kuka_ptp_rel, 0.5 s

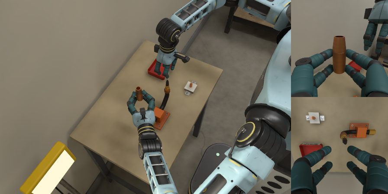R joints 92 20 -94 92 -90 86 161, 472 -22 1044, 4 0 -100, -2 100 0, 30, tips 19 -23 131, 19 23 131, -19 23 131, -19 -23 131. L joints 30 70 -65 112 -138 -23 -74, 500 144 1047, 64 -77 0, -77 -64 1, 19, tips 19 17 130, 19 -18 131, -19 -18 131, -19 17 130. Torso joints 785. Base. Camera 162 584 1904, 31 -44 -84, -86 -50 -6

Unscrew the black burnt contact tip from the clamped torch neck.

R: PTP_REL {A1 -1.17, A2 -2.31, A3 -0.55, A4 -3.29, A5 0.07, A6 -0.20, A7 -0.81}
L: PTP_REL {A1 0.05, A2 0.01, A3 -0.06, A4 -0.11, A5 -0.11, A6 -0.11, A7 0.17}
L: GRIP(4.2)
L: SET_thumb({thumb_x 0.0, thumb_y 1.1, thumb_z 1.6})
L: SET_ring({ring_x 0.0, ring_y 0.4, ring_z 1.0})
